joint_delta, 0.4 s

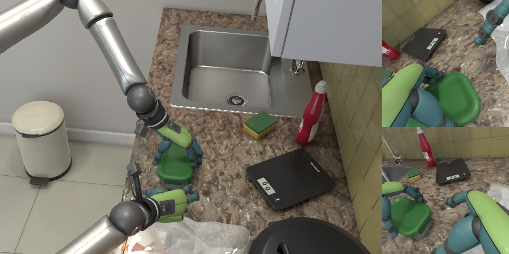R joints 65 17 -69 77 74 -39 51, 623 130 101, -22 73 -65, 96 29 0, 96, tips 15 -12 123, 24 102 126, 6 106 125, -10 40 66, -22 39 59. L joints -60 138 34 100 -115 30 -98, 616 257 67, 1 -12 -99, -100 -8 0, 96, tips 15 11 123, 20 -104 125, 3 -104 126, -13 -104 122, -28 -109 99. Camera 754 -594 1024, -9 72 -69, 98 18 6

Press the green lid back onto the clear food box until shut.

Rt500500500i500504499m500500500r500500500l500500500 L500500499501501501500499t501510495i501487493m500490495r500490495l500494496
